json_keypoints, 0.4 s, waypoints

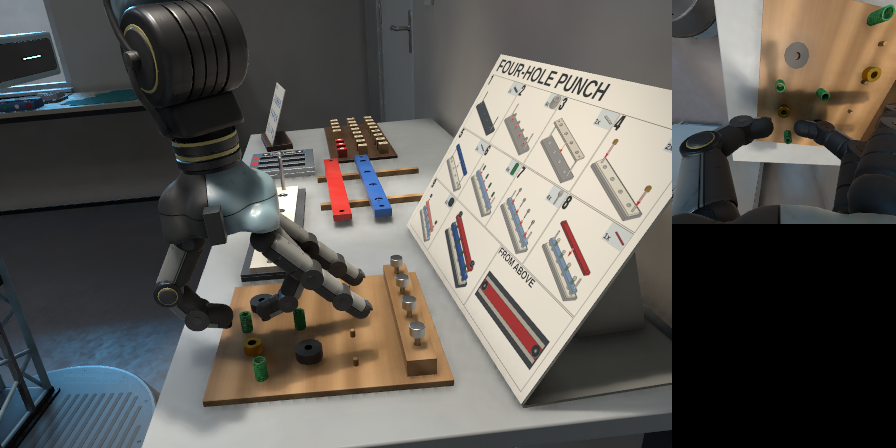R 630 -341 52, 4 1 -100, 98 17 4, 24, tips 0 -25 157, 30 125 157, 0 22 160, -30 121 161. Base. Camera 768 -801 360, -7 91 -40, 100 4 -8
{"arm": {"points": [624.6, -342.2, 171.8, 608.0, -345.2, 51.0, 651.7, -337.5, 52.9], "thumb": [0.0, -25.3, 157.5], "index": [30.3, 124.9, 156.8], "middle": [0.0, 22.4, 159.8], "ring": [-30.3, 120.7, 160.6]}, "base": [0.0, 0.0, 0.000]}

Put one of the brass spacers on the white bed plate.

{"arm": {"points": [624.8, -341.8, 164.0, 608.2, -345.0, 43.1, 652.3, -337.2, 45.1], "thumb": [0.0, -25.5, 157.1], "index": [30.3, 126.1, 156.2], "middle": [0.0, 22.7, 160.0], "ring": [-30.3, 124.4, 157.3]}}
